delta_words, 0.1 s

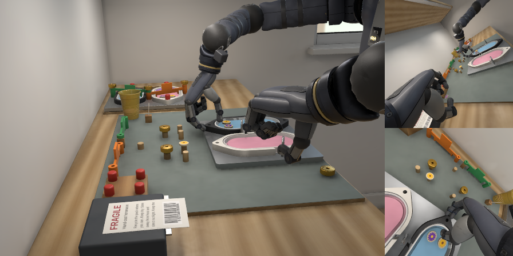R 40 313 937, 39 92 4, -92 39 -10, 34, tips 15 22 124, 24 72 126, 6 71 125, -10 40 66, -22 39 60. L 112 214 513, -22 91 34, 50 40 -76, 13, tips 17 -27 106, 18 -66 107, 6 -44 74, -10 -40 66, -21 -39 60. Base. Camera 360, -1 33 94, 100 3 0

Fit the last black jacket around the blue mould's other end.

R right 0 tipaway 0t500500500i500500500m500500500r500500500l500500499 L right 0 open 1t500500501i500499502m500500500r500500499l500500500 B500500500
